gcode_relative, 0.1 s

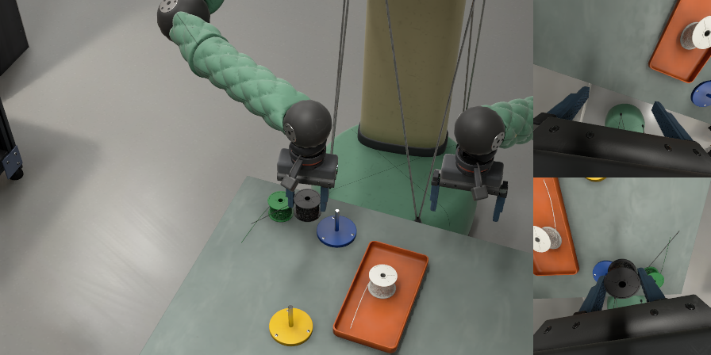R 856 -83 122, 1 0 -100, 6 -100 0, 54. L 799 221 119, 0 0 -100, 0 -100 0, 110. Camera 2031 198 1414, -67 -21 -71, -26 96 -3

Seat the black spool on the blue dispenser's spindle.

T1 G91 G1 X-10.9 Y14.8 Z-2.3 A0.0 B0.0 C0.0 S43.6
T2 G91 G1 X0.0 Y0.1 Z0.0
